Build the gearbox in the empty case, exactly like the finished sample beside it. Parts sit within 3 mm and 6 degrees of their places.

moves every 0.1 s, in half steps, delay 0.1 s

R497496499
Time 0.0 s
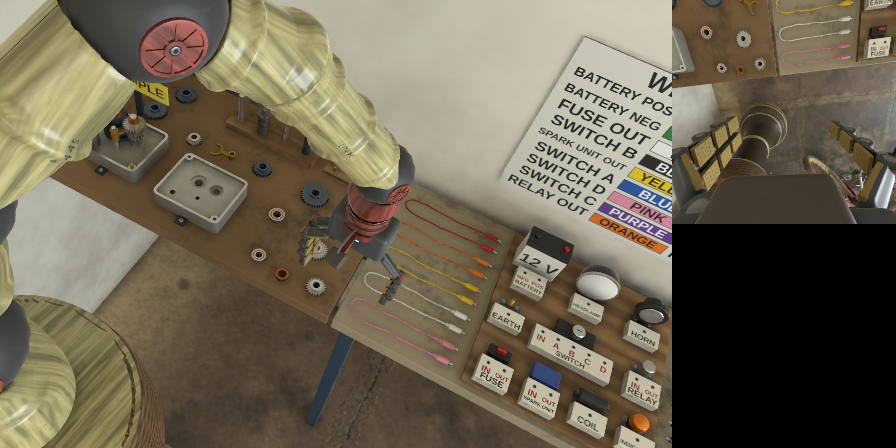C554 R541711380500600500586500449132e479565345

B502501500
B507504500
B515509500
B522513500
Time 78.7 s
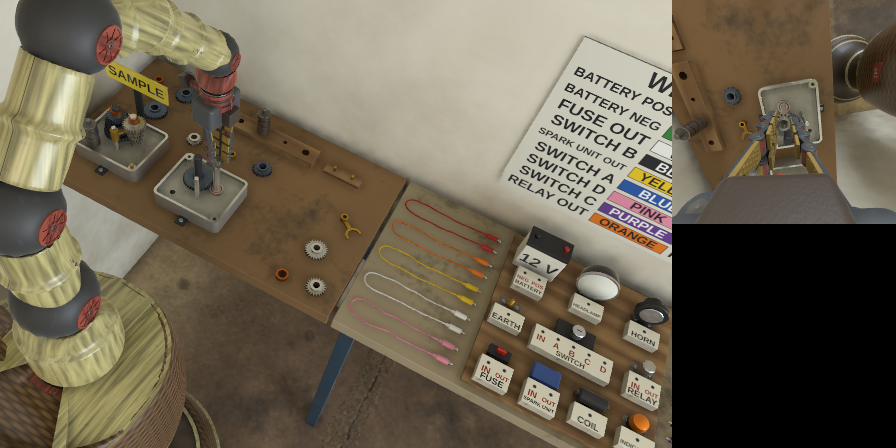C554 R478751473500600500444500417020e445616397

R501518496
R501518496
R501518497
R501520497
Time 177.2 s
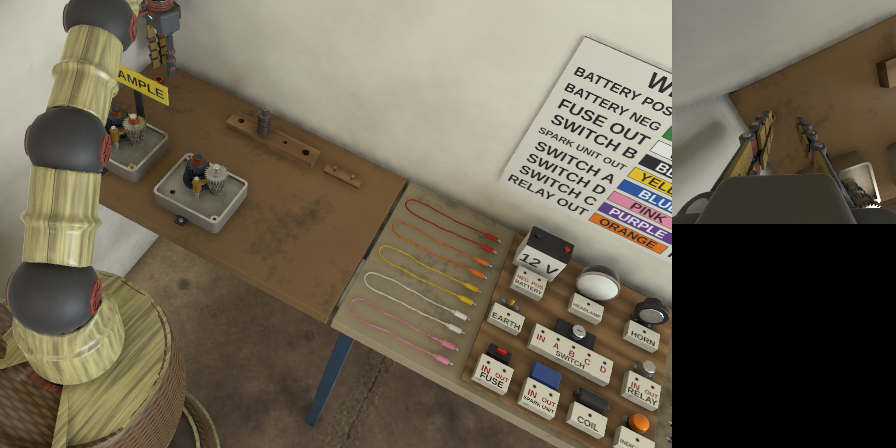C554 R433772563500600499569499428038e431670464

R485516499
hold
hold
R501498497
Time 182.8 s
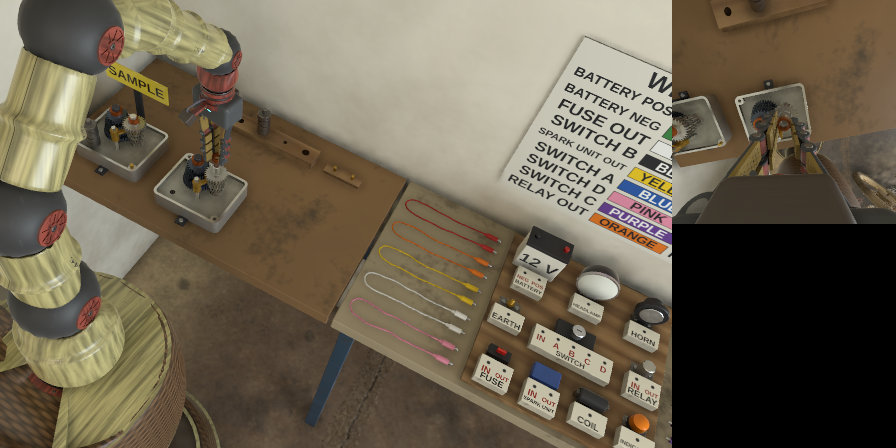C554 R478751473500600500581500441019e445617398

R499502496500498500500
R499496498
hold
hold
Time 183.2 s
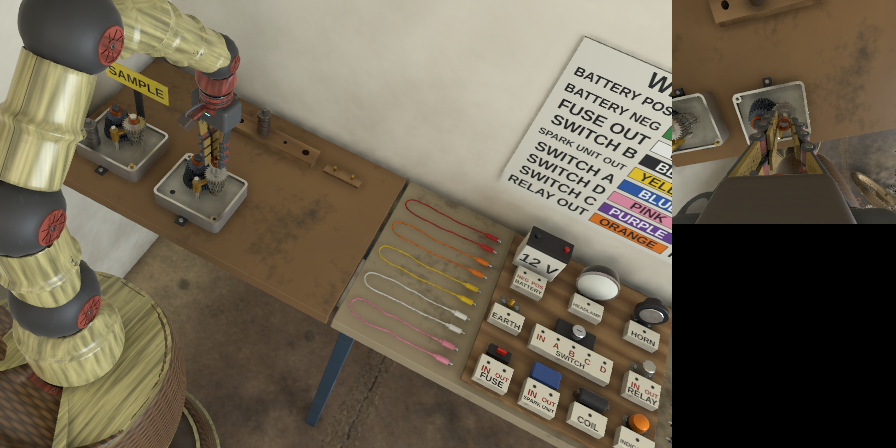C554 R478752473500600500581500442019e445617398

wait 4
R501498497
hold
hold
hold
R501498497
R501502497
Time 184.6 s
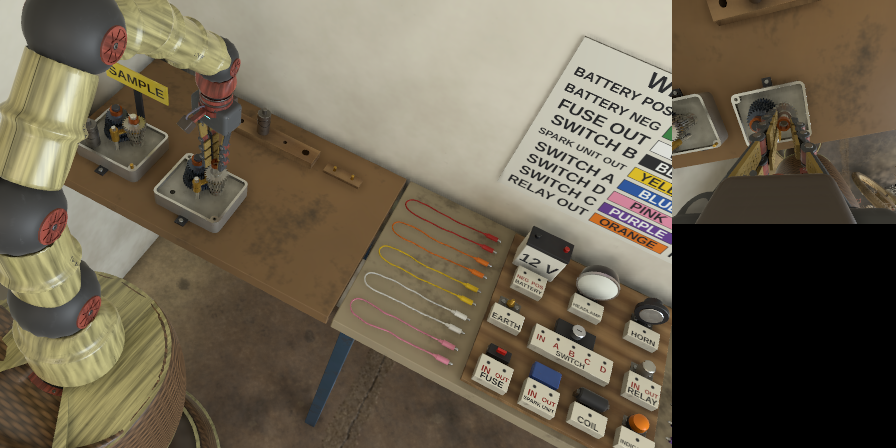C554 R478754473500600500581500442019e446618399

R501506497
R501508497
R501508497
R499508496
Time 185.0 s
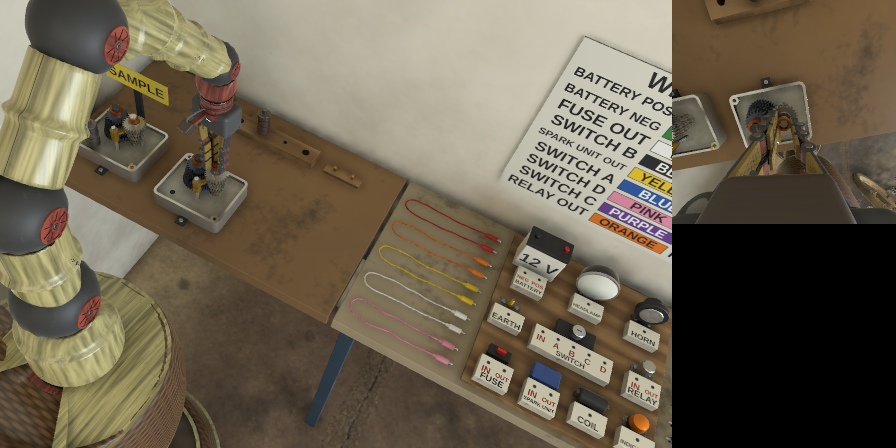C554 R478756473500600500581500442019e446618400

R499506496
R501506496
R501506497
hold
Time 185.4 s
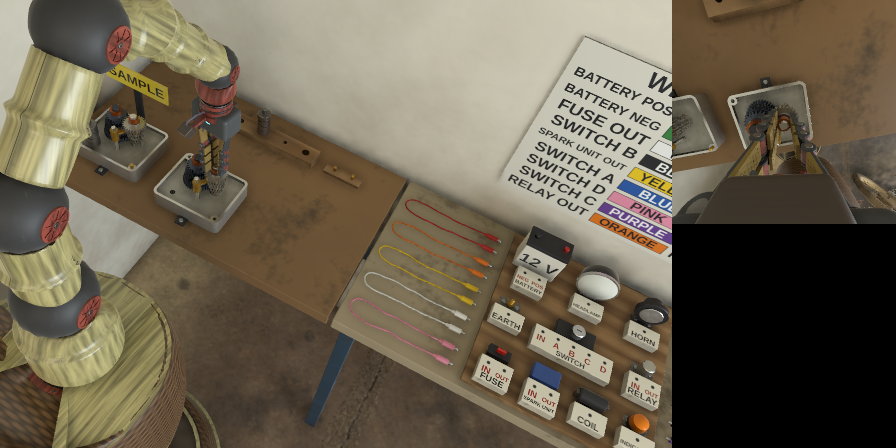C554 R478758472500600500581500442019e447619401

hold
hold
R501498496500500500510
R501498497500500500509
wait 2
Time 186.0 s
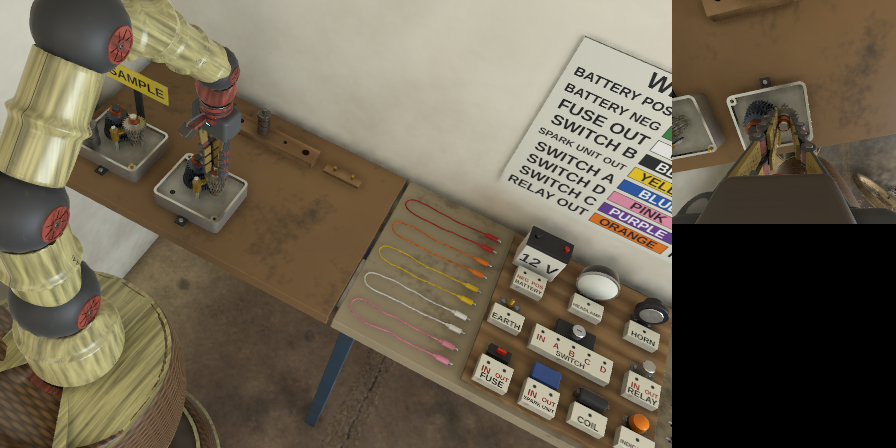C554 R478759473500600500581500442022e447619401

hold
hold
R499492496
R499482496
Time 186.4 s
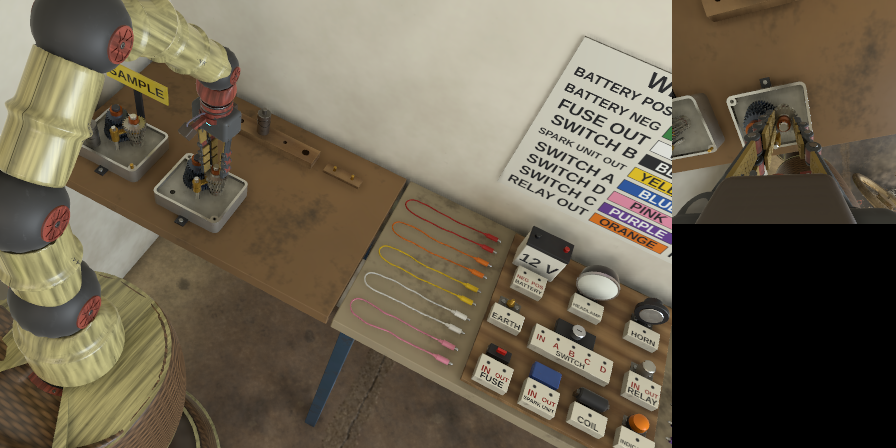C554 R478759473500600500581500442028e447619401

R503466501
R510448518
R520438540500502500520
R532448567
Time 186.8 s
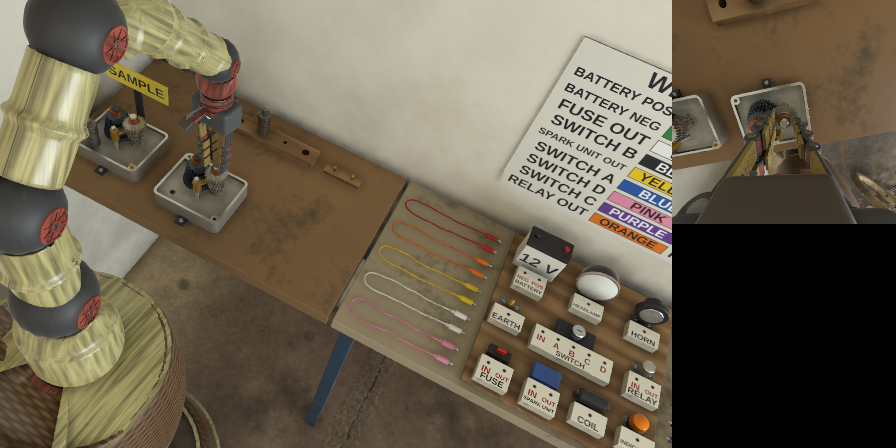C554 R479753474500600500581500442028e446618399

R540466586500502500500
R544482597500502500500
R544490597500504500500
R543496595
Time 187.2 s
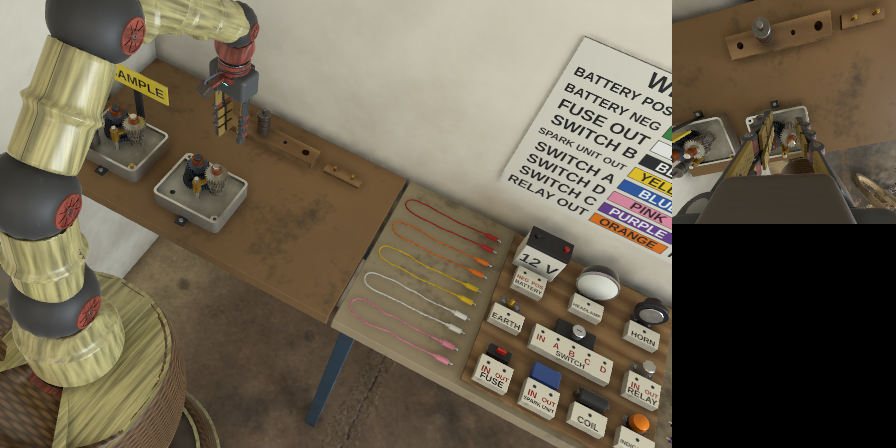C554 R486745491500600500580500440039e450621409

R546498596502502499500
R545506594502502499500
R542516591502504499500
R536530581
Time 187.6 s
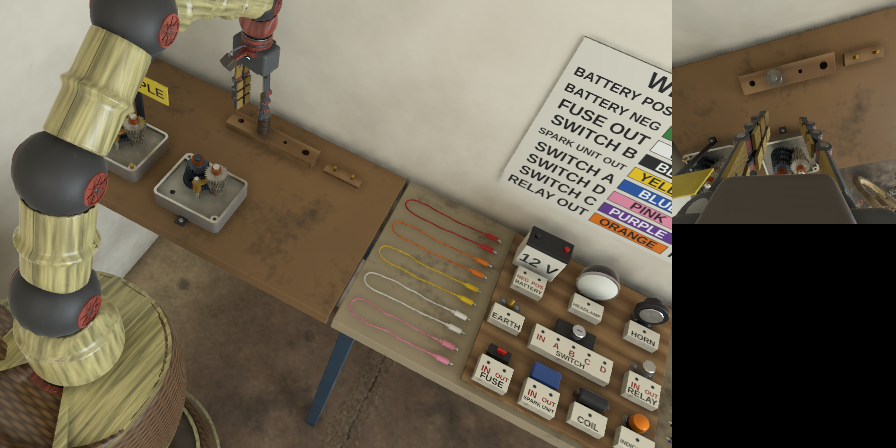C554 R495746511500600499579500439048e457631425

R528538562
R518536534504500499500
R508526512
R502510499
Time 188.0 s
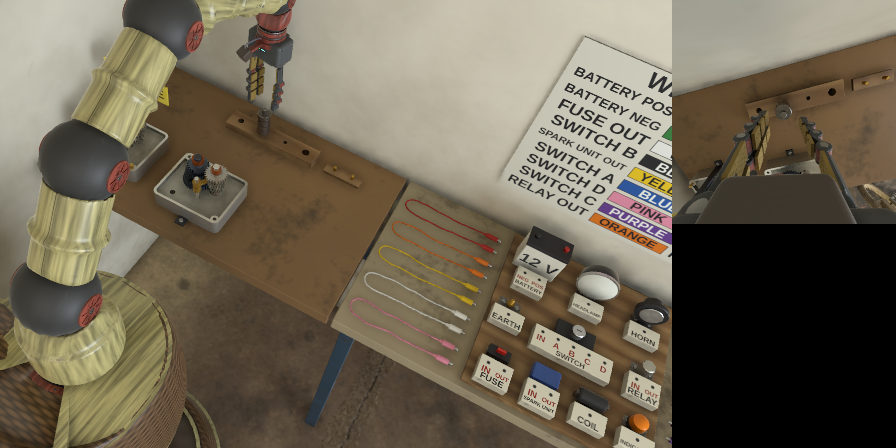C554 R501753525500600499578500438048e463642436

hold
hold
hold
R501510497
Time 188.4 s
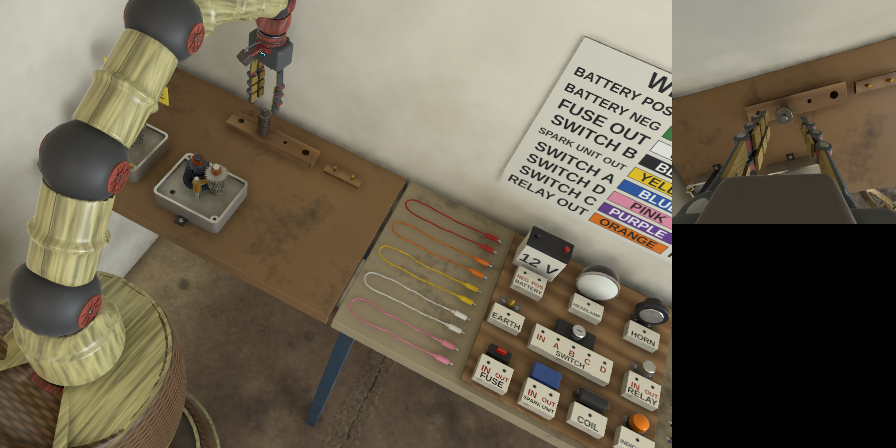C554 R502755525500600500578500438048e463642437

R501524496
R501544496
R499554496
R499550498
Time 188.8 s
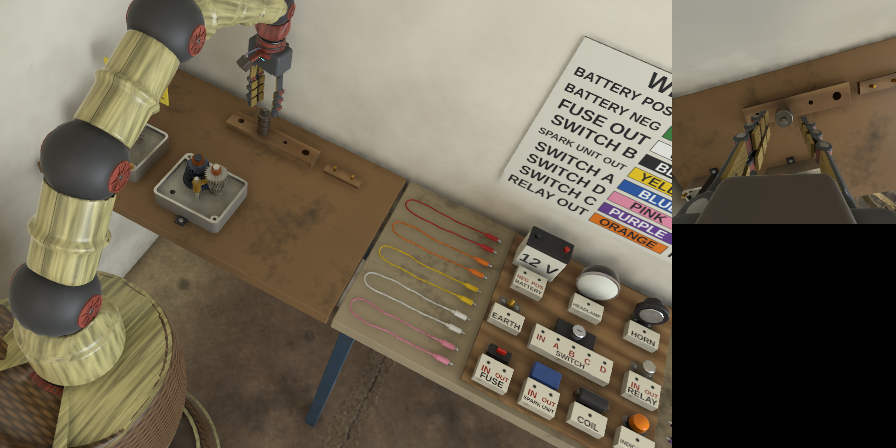C554 R502762525500600500578500438048e464646439

R499534498
R501514497
hold
hold
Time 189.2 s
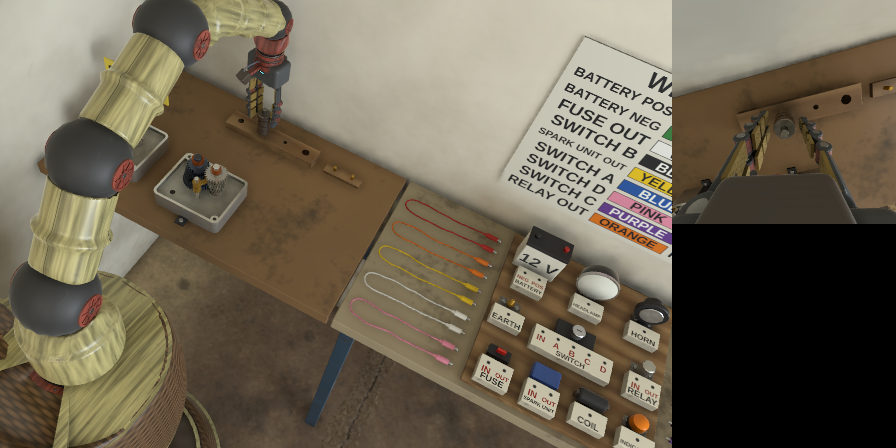C554 R502768525500600500578500438048e464648440

R501496497500500500460
R501498497500500500460
R499498498500500500460
hold
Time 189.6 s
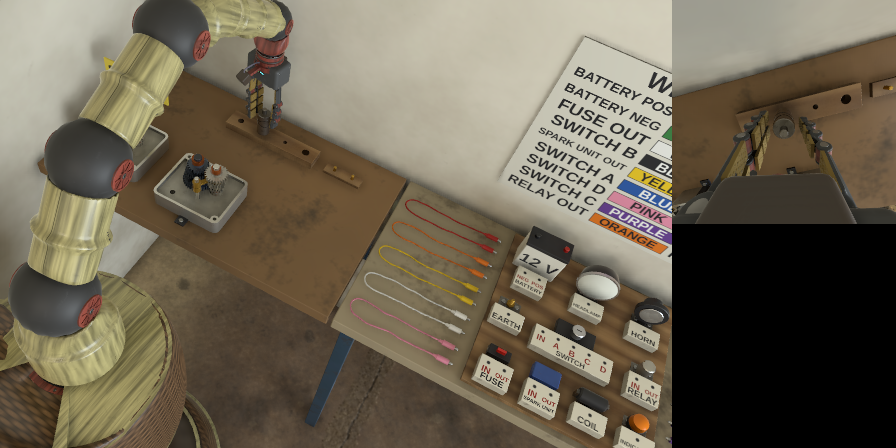C554 R502769525500600500578500438048e464648440

hold
R501496496500500500460
R501496497500500500461
R501496497
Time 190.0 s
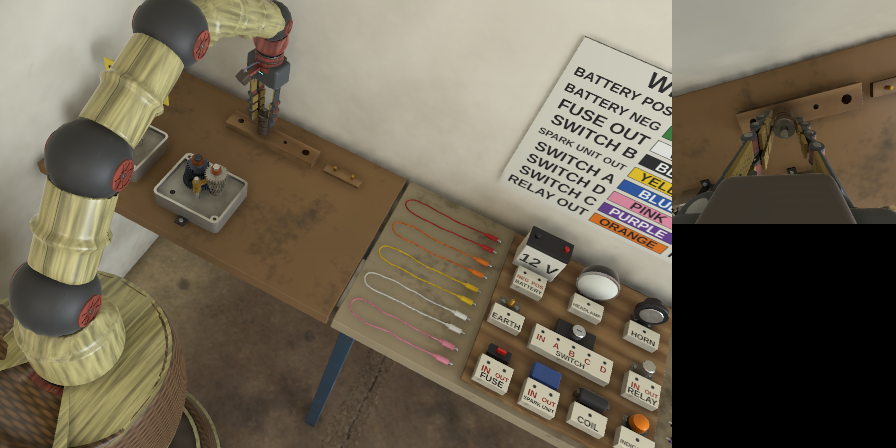C554 R502769525500600500578500438032e464648440

hold
hold
hold
hold
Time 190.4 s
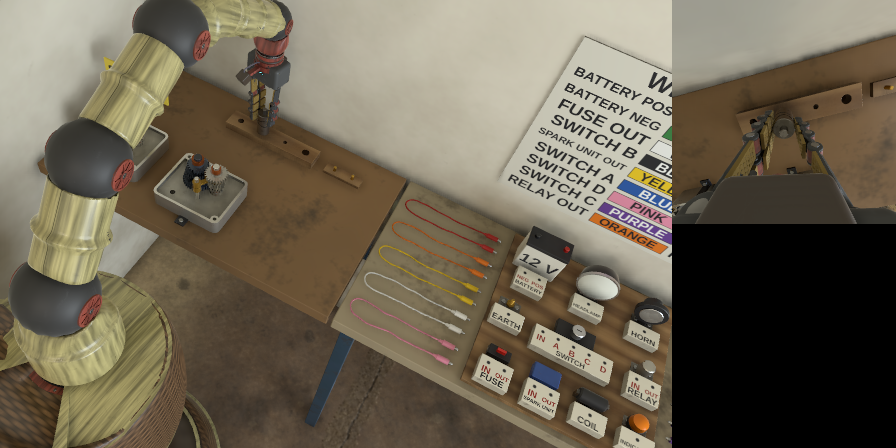C554 R502769525500600500578500438031e464648440

R501482497
R501466496
R495440491
R488424483
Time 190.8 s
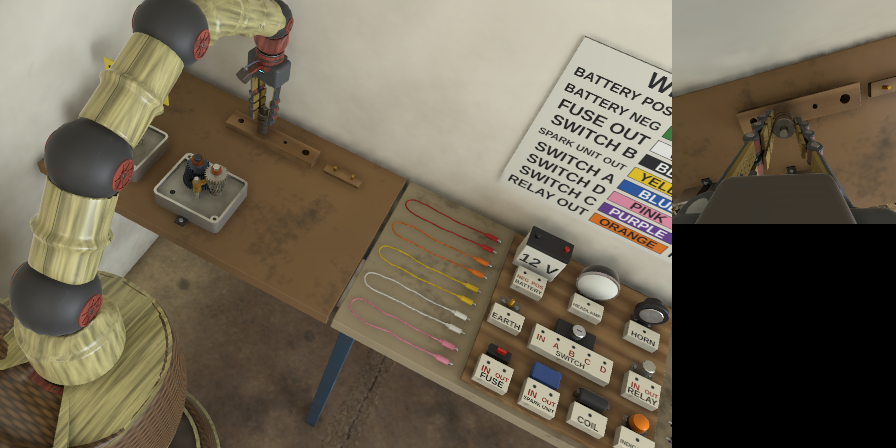C554 R502765525500600500578500438031e463645438

R470412464
R454416442
R441426427
R436436420
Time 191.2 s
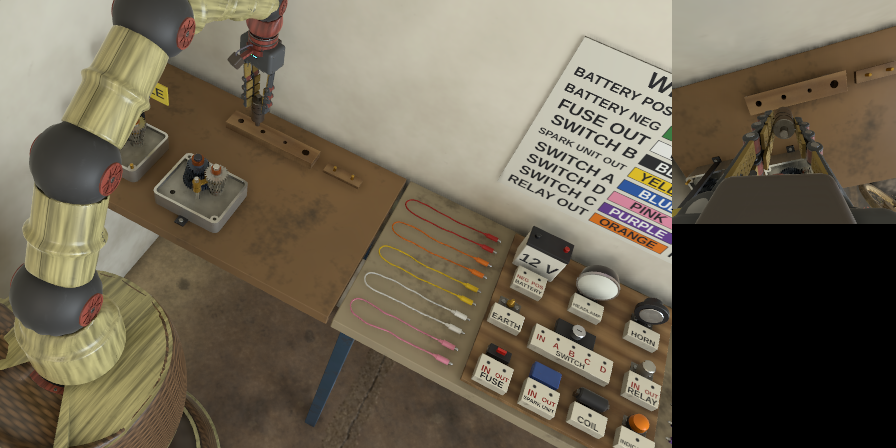C554 R496751519501600500578500438031e459636430

R434444419
R433446417
R433452415
R433454415
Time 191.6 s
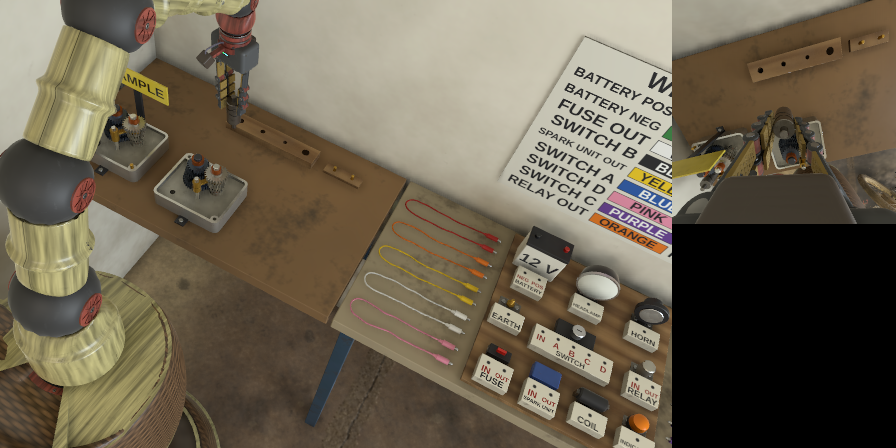C554 R482740503501600501578500438031e449623414

R429462412
R429474410
R428498413
R433522417
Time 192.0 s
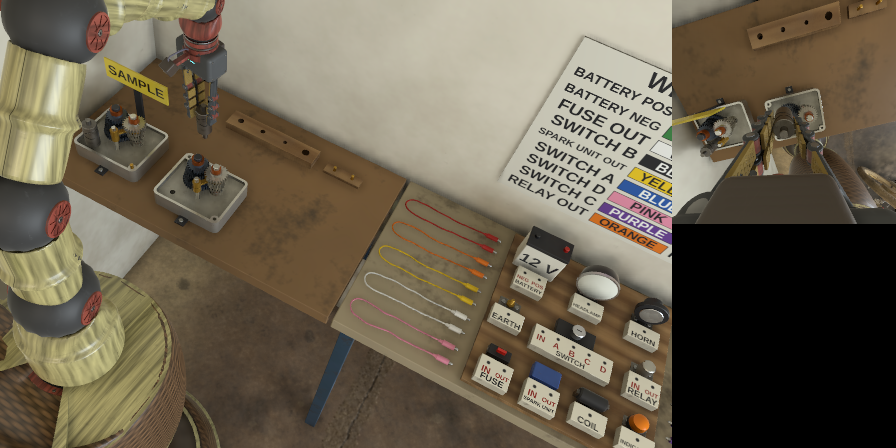C554 R468733485501600501578500438031e440614396

R444556430
R458580445
R473592465
R485588480
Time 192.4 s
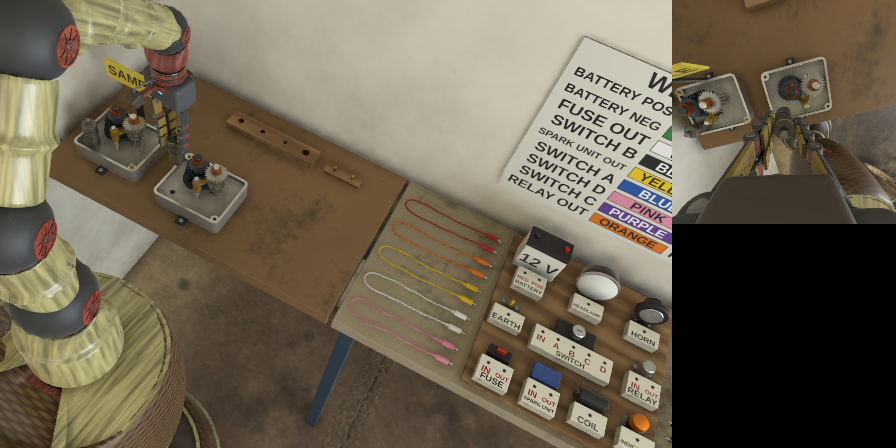C554 R456744471501600500578499438031e436613389

R494564489
R497538492
R500512494
R500502494
